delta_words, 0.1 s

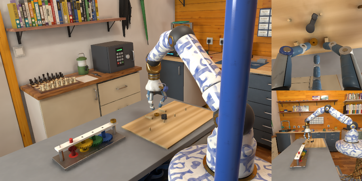R 70 499 1164, 0 100 0, -100 0 -8, 36, tips 0 -26 146, 22 13 147, -22 13 146. Base. Camera 573, -2 33 94, 100 7 0

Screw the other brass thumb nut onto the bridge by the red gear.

R right 6 down 20 away 5 ccw 12 open 1t500500500i500500500m500500500 B500500500
